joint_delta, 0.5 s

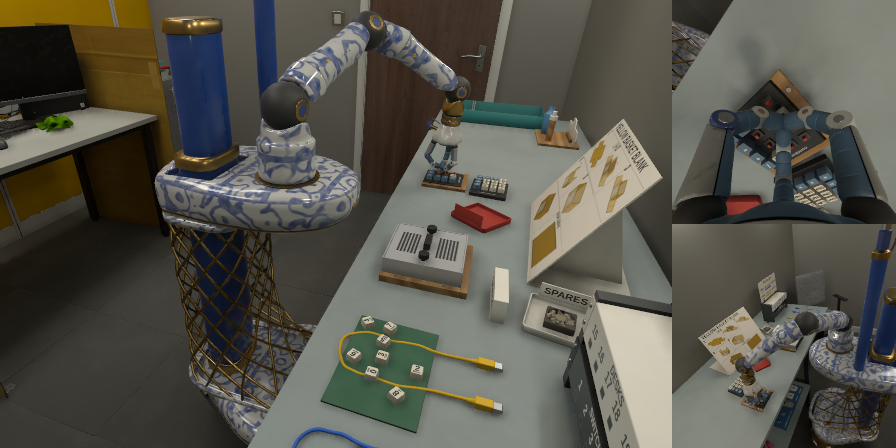R joints -74 60 -38 77 44 59 8, 389 451 29, -6 4 -100, 95 31 -5, 0, tips 0 -8 132, 5 3 133, -7 3 132. Torso joints 549. Base. Camera 493 -889 521, -28 83 -48, 94 33 2

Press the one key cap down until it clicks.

R502500503501497501501513t500511490i484491482m516491483 T499 B500500500
